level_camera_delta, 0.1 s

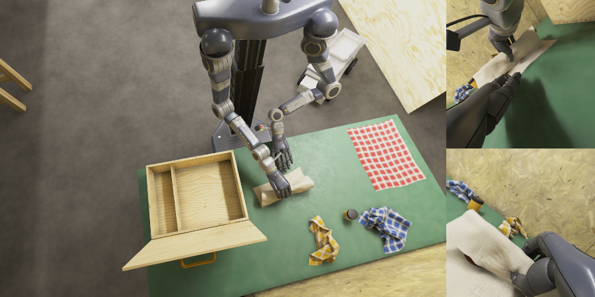R 301 1168 258, 33 86 -39, 41 -50 -76, 9, tips 18 35 123, 22 61 125, 4 57 125, -13 55 121, -28 59 109. L 287 1229 465, 8 96 -27, -19 29 94, 29, tips 55 -103 75, 27 -143 97, 4 -152 103, -18 -145 97, -40 -123 85. Base. Camera 2060, 0 92 39, 100 0 0

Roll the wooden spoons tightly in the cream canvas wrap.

R500499500496500498491t499516495i499489496m500497498r500499500l501499499 L519498507501506501501t500500500i500499501m500499499r500500500l500500500
